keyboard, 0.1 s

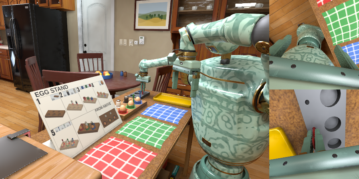R 84 407 1411, 0 100 0, -87 0 49, 7. L 203 189 681, 0 100 0, -37 0 93, 110. Base. Camera 1252, 1 28 96, 100 -4 0

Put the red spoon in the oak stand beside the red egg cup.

R> r6 w1 x1
